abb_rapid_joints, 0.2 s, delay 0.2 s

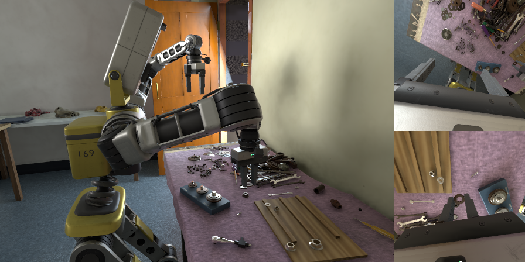R joints 114 31 -119 103 -73 71 -33, 433 -121 93, 1 0 -100, -99 -14 -1, 25. L joints 157 51 -121 98 -48 110 -119, 340 271 373, -1 0 -100, 31 -95 0, 110. Torso joints 351. Base. Camera 119 -818 472, 19 95 -25, 98 -21 -4
T_ROB_R: MoveAbsJ [114.1,30.6,-118.8,103.1,-72.9,70.8,-33.4], vmax, fine, tool0;
T_ROB_R: g_MoveTo 24.5;
T_ROB_L: MoveAbsJ [157.3,51.2,-120.6,98.3,-47.5,109.8,-118.7], vmax, fine, tool0;
T_ROB_L: g_MoveTo 110.0;
Set_torso [350.9];
Set_base [0.0,0.0,0.0];

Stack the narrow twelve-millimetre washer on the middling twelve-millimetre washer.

T_ROB_R: MoveAbsJ [117.7,24.8,-117.1,118.1,-73.3,66.5,-14.0], vmax, fine, tool0;
T_ROB_R: g_MoveTo 0.5;
T_ROB_L: MoveAbsJ [157.4,51.1,-120.6,98.2,-47.5,109.8,-118.7], vmax, fine, tool0;
Set_base [-0.2,0.0,0.0];
